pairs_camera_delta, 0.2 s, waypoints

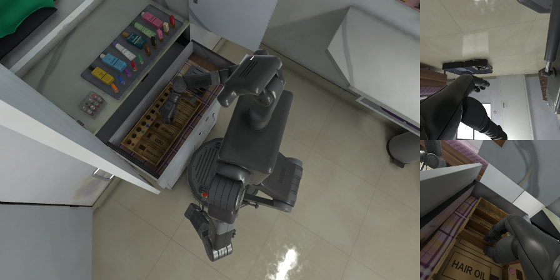R -218 -103 1262, -9 48 87, -55 70 -45, 1, tips 15 38 124, 24 53 125, 6 54 125, -10 42 56, -22 42 51. L 118 450 1202, 96 3 -29, -16 -78 -61, 96, tips 15 12 123, 21 -106 124, 4 -106 125, -13 -107 122, -28 -104 102. Base. Camera 1815, 7 -29 -95

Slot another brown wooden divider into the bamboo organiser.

R: position x=+0 y=+1 z=+5 rotation rx=+0.1 ry=-0.1 rz=+0.0 grip=-1 thumb thumb_x=+1 thumb_y=+11 thumb_z=-4 index index_x=-1 index_y=-6 index_z=-3 middle middle_x=+0 middle_y=-5 middle_z=-2 ring ring_x=+0 ring_y=+0 ring_z=+0 little little_x=+0 little_y=+0 little_z=+0 | L: position x=+0 y=+0 z=+0
